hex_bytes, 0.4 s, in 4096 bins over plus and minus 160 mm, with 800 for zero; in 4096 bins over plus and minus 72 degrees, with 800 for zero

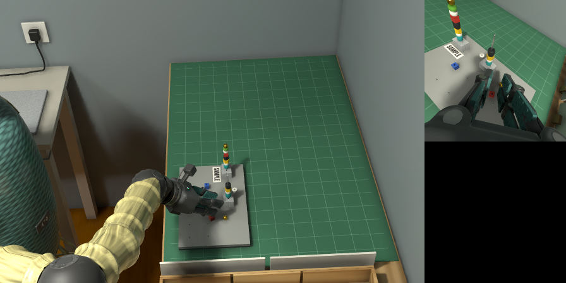R -56 1243 1111, 63 69 36, 50 0 -87, 21. Camera 1315, -3 67 74, 100 4 0

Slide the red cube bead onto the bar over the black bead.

7C48197F47FA803807CEE
